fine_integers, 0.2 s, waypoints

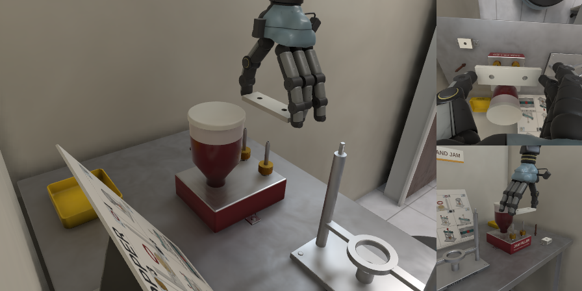R 685 -38 1010, 6 4 -100, -42 91 2, 131, tips 0 -80 176, 30 95 176, 0 74 179, -30 94 176. Camera 911 572 1268, -16 -85 -50, -98 18 1
68520,-3774,100988,-6605,30044,480,13090,0,-7999,17579,3034,9540,17589,0,7421,17862,-3034,9441,17609

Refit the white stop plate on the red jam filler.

69557,-3538,99976,-6605,30055,489,11588,0,-7212,17807,3034,9629,17568,0,6115,18062,-3034,9425,17620
